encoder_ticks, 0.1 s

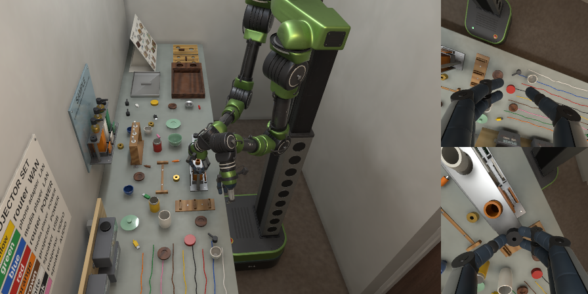R joints -60 15 84 -37 -95 -96, 371 166 152, -5 3 -100, -88 47 6, 17, tips 0 -20 144, 12 14 145, -12 14 145. L joints 31 -14 136 -40 -105 -123, 284 424 275, 0 0 -100, -25 97 0, 36, tips 0 27 145, 12 -26 147, -12 -26 147. Torso joints 829. Base. Camera 465 1187 1288, -13 -71 -69, -99 12 7
1364,2213,3000,1628,967,953,17,0,-20,144,12,14,145,-12,14,145,2402,1892,3596,1597,856,647,36,0,27,145,12,-26,147,-12,-26,147,829,0,0,2048

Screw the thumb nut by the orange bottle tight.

1369,2269,2920,1639,793,1218,3,0,-12,141,12,9,143,-12,8,143,2404,1892,3597,1597,857,646,36,0,27,145,12,-26,147,-12,-26,146,829,0,0,2048
